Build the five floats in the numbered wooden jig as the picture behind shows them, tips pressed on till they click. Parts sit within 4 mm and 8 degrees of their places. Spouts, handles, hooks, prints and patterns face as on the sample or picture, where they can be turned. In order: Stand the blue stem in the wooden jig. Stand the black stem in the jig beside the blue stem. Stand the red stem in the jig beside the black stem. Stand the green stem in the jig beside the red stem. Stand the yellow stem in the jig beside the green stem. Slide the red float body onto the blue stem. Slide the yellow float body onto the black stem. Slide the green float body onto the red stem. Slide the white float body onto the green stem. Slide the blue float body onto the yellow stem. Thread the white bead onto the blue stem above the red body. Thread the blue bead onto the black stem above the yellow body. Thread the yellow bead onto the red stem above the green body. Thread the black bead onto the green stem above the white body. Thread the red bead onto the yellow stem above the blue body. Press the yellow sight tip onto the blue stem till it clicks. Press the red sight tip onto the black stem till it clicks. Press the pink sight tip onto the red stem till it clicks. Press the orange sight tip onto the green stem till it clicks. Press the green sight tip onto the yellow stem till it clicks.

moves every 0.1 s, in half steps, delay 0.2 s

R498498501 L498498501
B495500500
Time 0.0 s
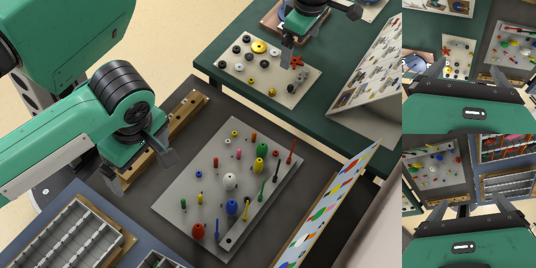C558 R471686348499600500439500421110e393645300 L552703432500600499439499421110e554663524

B482500500
B469500500
B464500500
B469500500
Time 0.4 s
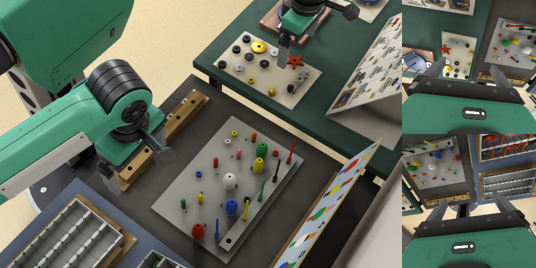C558 R468687351499600501439500421110e391645302 L549704434499600500439499420110e551663526

B484500500
hold
hold
hold
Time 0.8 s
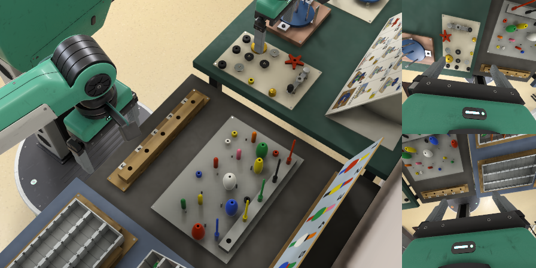C558 R458686359500600500439500421110e381645309 L539703442500600499439499421110e541663534

hold
hold
hold
hold
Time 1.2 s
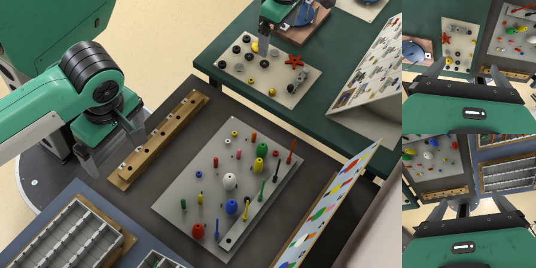C558 R459686358499600500439500421110e382645309 L540703441500600499439499420110e542663533

hold
hold
R488498492 L492500485500500500460
R477498479 L485502466500500500460
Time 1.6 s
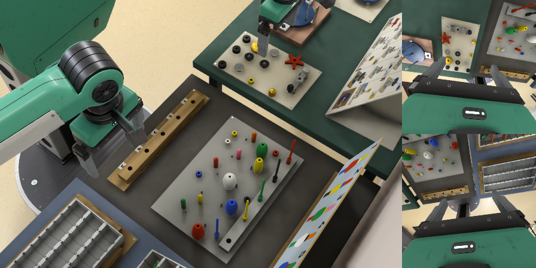C558 R459686357499600500439500421110e382645309 L541704441500600500439499420110e542663533

R464500460 L478506440500500500460
R452500449 L471510419500500500460
R446500443 L464512407500500500463
R442498440e424520497 L462512400e511494395
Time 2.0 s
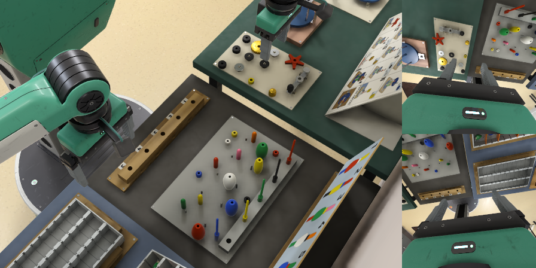C558 R454686352499600500439500421110e376647308 L537705432499600500439499420050e544663526

R441498437e423520501 L463512398e506492391
R441498437e426522504 L464512400
R446498443 L464514400
R454498451 L464514400
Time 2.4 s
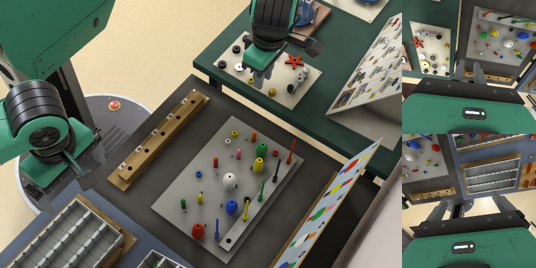C558 R442686338500600501439500421110e359652307 L530708410499600500439500420023e546661504

R466498465 L464512400
R477498479 L466512401
R490498491 L466512403e471502400
L464514400e463498398
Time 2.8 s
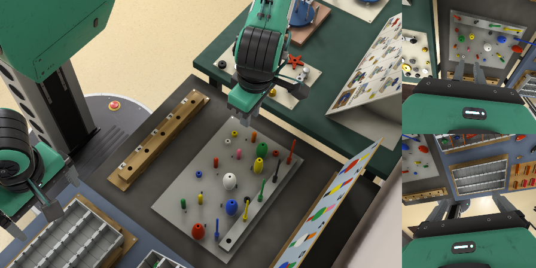C558 R433687329499600501439500421110e347656309 L522711388499600500439500420023e544662481

L464512400
R499496504 L466512401
L466514403
R499498504 L467518405
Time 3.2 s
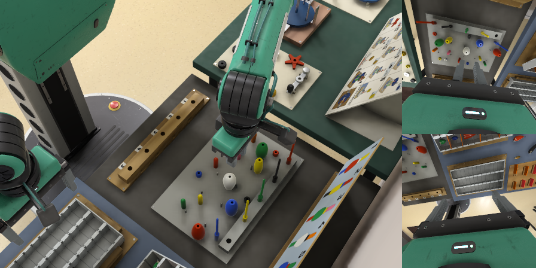C558 R432687327499600501439500421110e345657309 L514714366499600500440500420023e536663459

L469524412
L474530426e441514425
L484530454
L494526477
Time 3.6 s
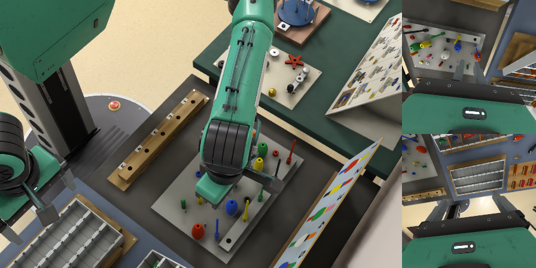C558 R432687327499600500439500421110e345657309 L507719345499600501439500420023e523666440

L499516496
hold
hold
hold
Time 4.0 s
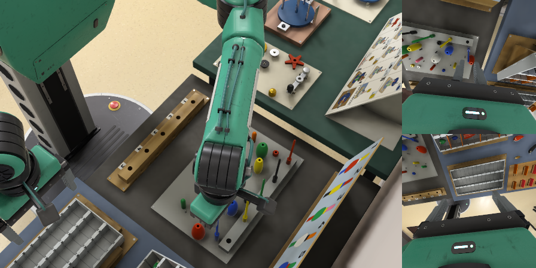C558 R432687328499600500439500421110e345657309 L505724340499600500439500420023e518669433

hold
hold
R501496504 L501496504
R500496506 L500496506
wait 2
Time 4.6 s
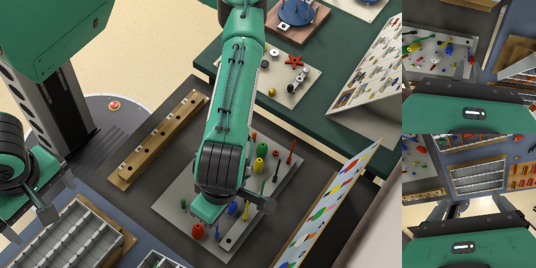C558 R432686328499600501439500421110e345657309 L506724340500600500439499420023e518669434

hold
L498508501
L498522501
L499542504501500498500
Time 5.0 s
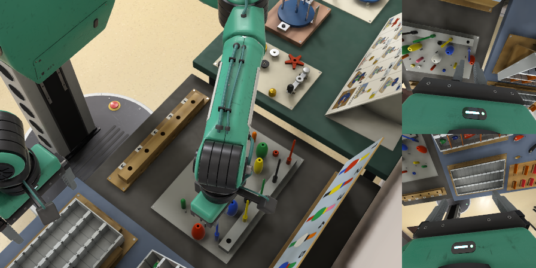C558 R432686328499600500439500421110e345657309 L506724341500600500439499420023e518669434

L501552504
L499552502
L499548502
L499538504
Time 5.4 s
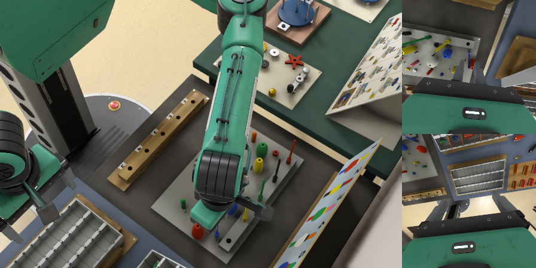C558 R432686328499600500439500421110e345657309 L505734341500600500439500420023e518673433

L499526504
L501512502
hold
hold
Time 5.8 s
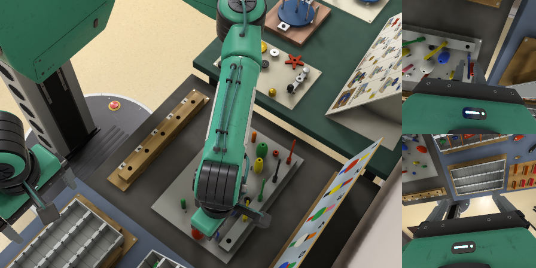C558 R432686328499600500439500421110e345657309 L505741341500600500439500420023e518678433

L499498504500500500477
hold
hold
hold
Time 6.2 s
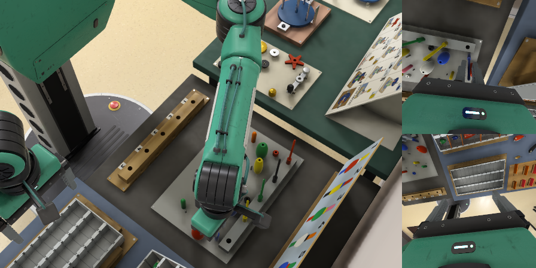C558 R432686328499600500439500421110e345657309 L506741341500600500439500420006e518679433

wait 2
L499484504e498490499
L499470512e505480504
L494462536e525478528
L490466564e544482550
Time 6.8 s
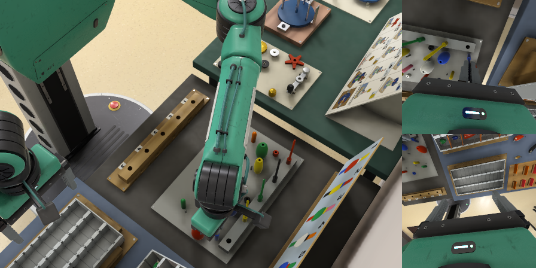C558 R432686328499600501439500421110e345656309 L505741341500600500439500420004e518678433

L487472588e553484563
R499496504 L483482603e556490574
L481486609e552490579
L481492609
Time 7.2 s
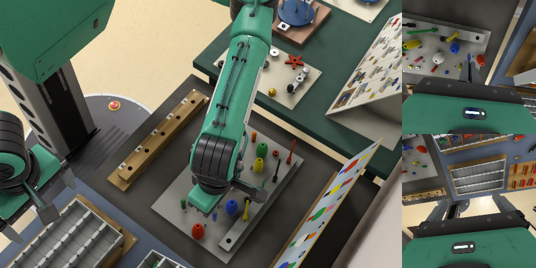C558 R432686328499600501439500421110e346657309 L504734352501600500439500420004e526673443

L482492612
L482492612
L482490612
L481492611e527492579
